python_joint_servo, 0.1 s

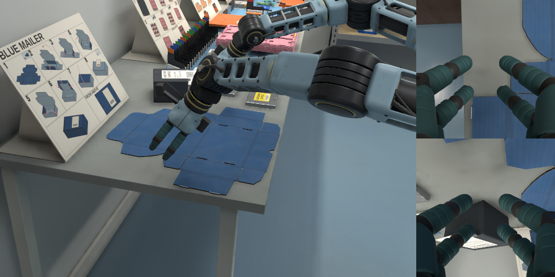R joints 105 46 -121 71 -98 51 138, 678 -375 84, 51 -15 -85, 29 96 0, 26, tips 19 -21 131, 19 21 131, -19 21 131, -19 -21 131. L joints 103 3 -124 55 95 -50 143, 693 38 85, 53 -2 -85, -5 -100 0, 26, tips 19 21 131, 19 -21 131, -19 -21 131, -19 21 131. Torso joints 617. Base. Camera 400 902 592, 19 -86 -47, -97 -24 4
right.servo_j([1.826, 0.800, -2.104, 1.235, -1.706, 0.885, 2.414])
right.gripper.move(0.026)
right.move_thumb(0.019, -0.021, 0.131)
right.move_index(0.019, 0.021, 0.131)
right.move_middle(-0.019, 0.021, 0.131)
right.move_ring(-0.019, -0.021, 0.131)
left.servo_j([1.804, 0.047, -2.171, 0.953, 1.660, -0.866, 2.502])
left.gripper.move(0.026)
left.move_thumb(0.019, 0.021, 0.131)
left.move_index(0.019, -0.021, 0.131)
left.move_middle(-0.019, -0.021, 0.131)
left.move_ring(-0.019, 0.021, 0.131)
torso.move(0.617)
base.move(0.000, 0.000, 0.000)

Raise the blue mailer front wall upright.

right.servo_j([1.789, 0.789, -2.126, 1.215, -1.713, 0.836, 2.427])
right.move_index(0.019, 0.021, 0.132)
right.move_middle(-0.019, 0.021, 0.132)
right.move_ring(-0.019, -0.021, 0.132)
left.servo_j([1.766, 0.027, -2.181, 0.918, 1.650, -0.845, 2.504])
